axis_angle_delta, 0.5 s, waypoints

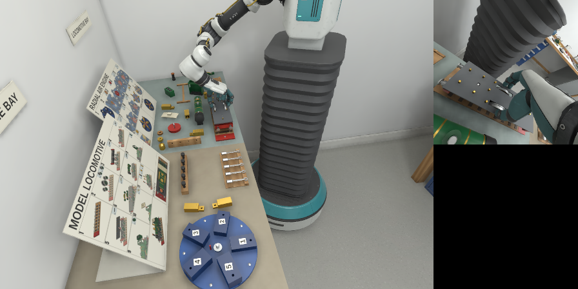R 255 -311 933, 1 1 -100, -49 87 1, 61, tips 14 10 125, 24 84 125, 7 87 126, -10 43 56, -21 42 51. Base. Camera 1118 95 1553, -66 -34 -67, -39 92 -8

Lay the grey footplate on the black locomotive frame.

position: 0.0 0.1 -0.9; gripper: 4.6; thumb: 0.3 2.4 -0.3; index: -0.1 -1.1 -0.1; middle: -0.1 -1.4 -0.2; ring: 0.0 0.0 0.0; little: 0.0 0.0 0.0
base: 0.0 0.0 0.0
